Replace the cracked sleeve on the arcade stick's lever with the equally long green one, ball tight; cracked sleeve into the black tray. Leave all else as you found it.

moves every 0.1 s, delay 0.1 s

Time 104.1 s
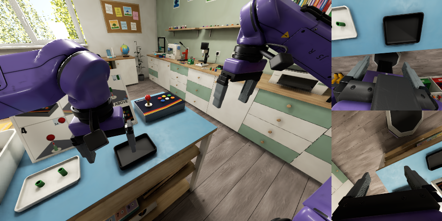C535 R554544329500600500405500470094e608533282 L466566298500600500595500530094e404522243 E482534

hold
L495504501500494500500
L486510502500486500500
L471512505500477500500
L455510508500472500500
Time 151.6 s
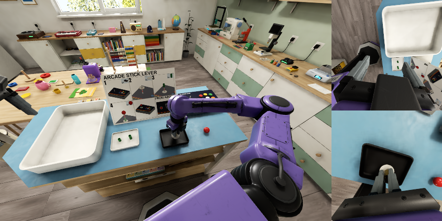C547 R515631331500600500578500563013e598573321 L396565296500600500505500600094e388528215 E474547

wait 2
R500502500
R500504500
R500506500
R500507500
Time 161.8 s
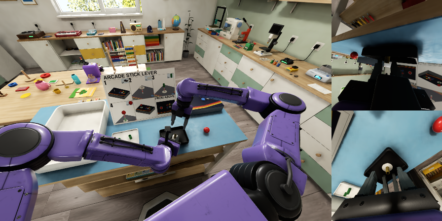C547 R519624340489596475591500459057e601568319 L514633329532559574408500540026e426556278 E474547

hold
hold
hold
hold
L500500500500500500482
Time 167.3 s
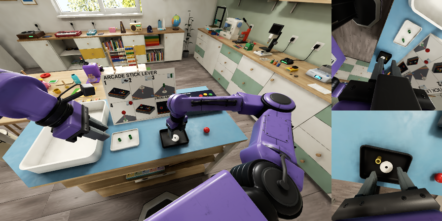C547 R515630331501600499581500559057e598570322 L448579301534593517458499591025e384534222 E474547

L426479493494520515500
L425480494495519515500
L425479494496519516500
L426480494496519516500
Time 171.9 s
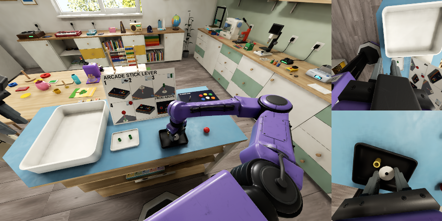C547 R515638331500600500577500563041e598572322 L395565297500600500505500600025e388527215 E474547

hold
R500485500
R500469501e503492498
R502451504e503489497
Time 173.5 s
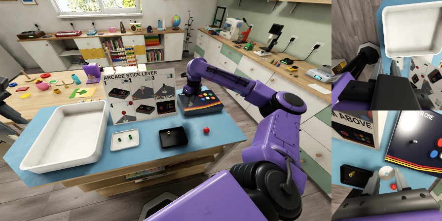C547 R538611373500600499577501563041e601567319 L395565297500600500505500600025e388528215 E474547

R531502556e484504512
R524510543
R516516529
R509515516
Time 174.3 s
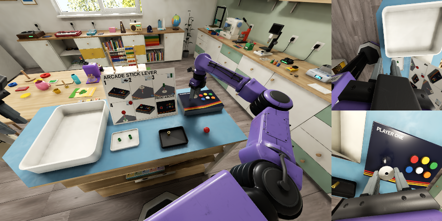C547 R548615393500600500577500563041e595568323 L395564297500600500505500600025e388527215 E474547

hold
R499501501
R495501506
R491502511
R487505514
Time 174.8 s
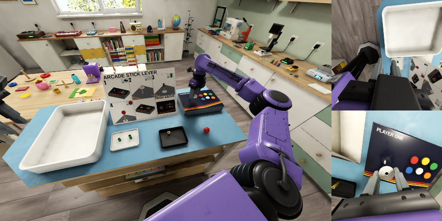C547 R548615393500600500577500563041e595568324 L395564297500600500505500600025e388527215 E474547

R487509514
R491512510
R495513506
R499510502
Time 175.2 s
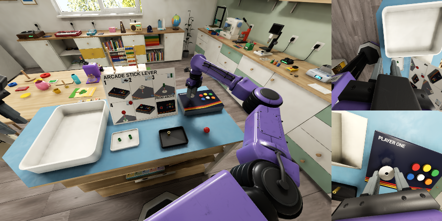C547 R544618397500600500577500563041e590568327 L395565297500600500505500600025e388527215 E474547

R500506501
hold
hold
hold
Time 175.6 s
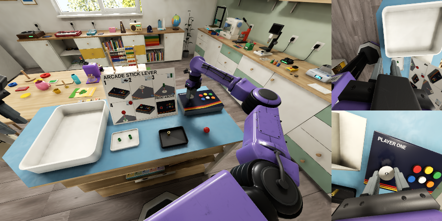C547 R544620398500600500577500563041e589569327 L395564297500600500505500600025e388527215 E474547

hold
R500502499
R500504499
R500506500
R500507500
R500507500
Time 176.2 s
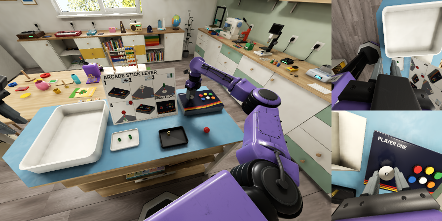C547 R544621398500600500577500563041e589570327 L395565297500600500505500600025e388527215 E474547

R500508500
R500508500
R500508500
R500507500
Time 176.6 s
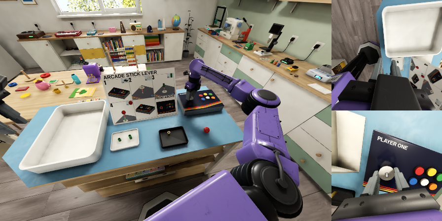C547 R544623398500600500577500563041e589570327 L395565297500600500505500600025e388527215 E474547

R500507500
R500507499
R500508499
R500508500
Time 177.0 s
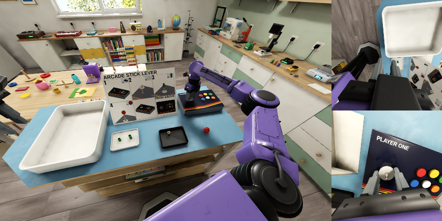C547 R544626398500600500577500563041e589571327 L395565297500600500505500600025e388527215 E474547

R500508500
R500508500
R500506500
hold
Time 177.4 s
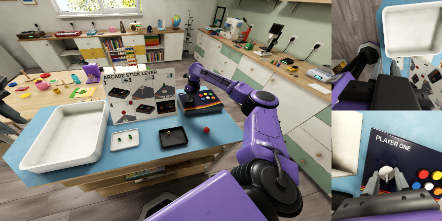C547 R544628398500600500577500563041e589572327 L395565297500600500505500600025e388527215 E474547

hold
hold
R500502500500500500512
hold
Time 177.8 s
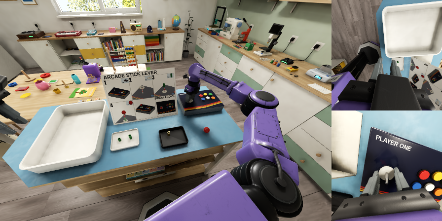C547 R544629398500600500577500563041e590572327 L395565297500600500505500600025e388527215 E474547

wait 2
R501499500
R500486500
R500470499e501493499
R498451496e500488500
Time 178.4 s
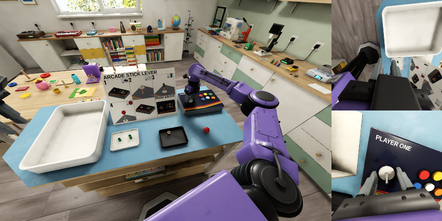C547 R544629398500600500577500563053e590572327 L395565297500600500505500600025e388527215 E474547

R496443489500500500497
R489451473
R483466457
R477481443
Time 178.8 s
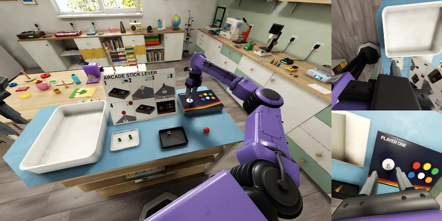C547 R543613395500600500577500563050e591568326 L395565297500600500505500600025e388528215 E474547

R475492436
R473498432
R472500432499500500497
R468501433
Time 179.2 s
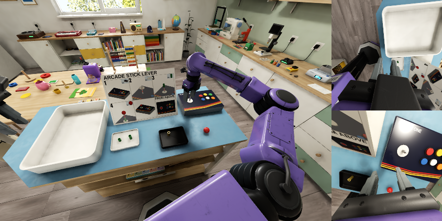C547 R535609377500600501577499563050e598566321 L395565297500600500505500600025e388528215 E474547

R464501435e500497499
R459502439e491498506
R453502443498500500497
R448502448
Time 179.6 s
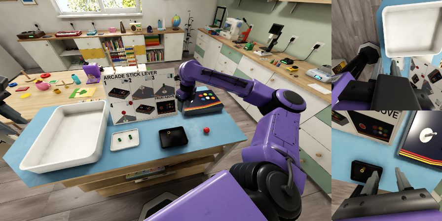C547 R525609357500600501577499563047e599565320 L395565297500600500505500600025e388527215 E474547

R444501453499500500500
R440501458
R436501464
R433501471e441487522
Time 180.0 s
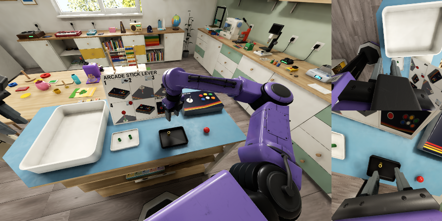C547 R510609343500600500577500563044e590561326 L395565297500600500505500600025e388527215 E474547

R431501478500500501496e434492520
R429502484
R427501488
R426501491
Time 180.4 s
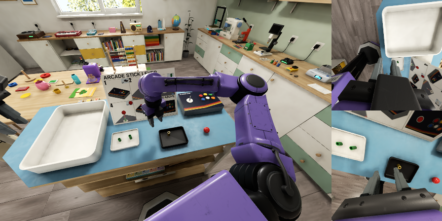C547 R490609335501600500577499563040e570557332 L395565297500600500505500600025e388527215 E474547

R427504493e429500501
R430513494e431506497
R437524495500500501496e439514495
R454537497e454521496
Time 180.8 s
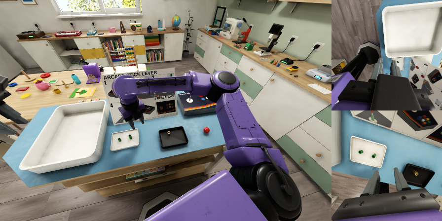C547 R467610332501600500577499563040e548556334 L395565297500600500505500600025e388527215 E474547

R471547498e471529499
R486547499
R494539500
R498526500
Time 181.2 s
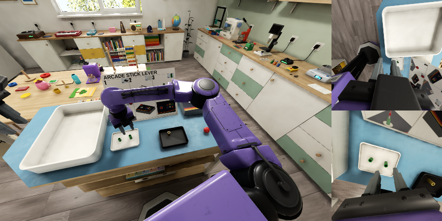C547 R453623330501600500577499563036e536563333 L395565297500600500505500600025e389527215 E474547

hold
hold
hold
hold
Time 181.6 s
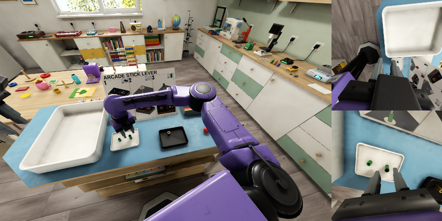C547 R452629330500600500577500563036e535567333 L395565297500600500505500600025e388527215 E474547

R500502501500500500495
R500511501
R500521500
R501527500
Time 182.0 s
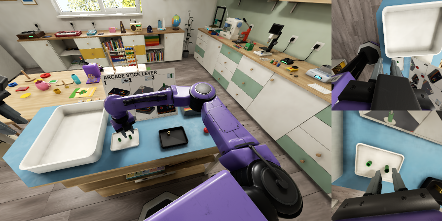C547 R452630331500600500577500563031e535567333 L395565297500600500505500600025e388527215 E474547

R501527500
R500519500
hold
R500504500
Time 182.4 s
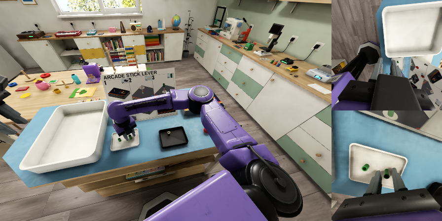C547 R452638331500600500577500563031e535571333 L395565297500600500505500600025e388527215 E474547

Re501505501
hold
hold
hold
